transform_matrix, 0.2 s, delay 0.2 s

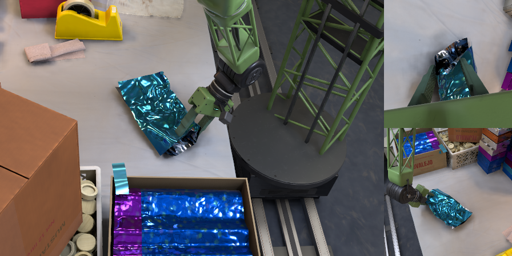R 686 66 775, 54 -10 -84, 82 -14 55, 52. Base. Camera 1372 685 1821, -51 -44 -74, -75 65 13
matrix: 0.173 0.823 0.541 0.686 0.985 -0.144 -0.095 0.066 0.000 0.550 -0.835 0.775; gripper: 0.052
base: 0.000 0.000 0.000

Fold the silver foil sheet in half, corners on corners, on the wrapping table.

matrix: 0.173 0.733 0.658 0.680 0.985 -0.131 -0.113 0.066 0.003 0.667 -0.745 0.770; gripper: 0.027
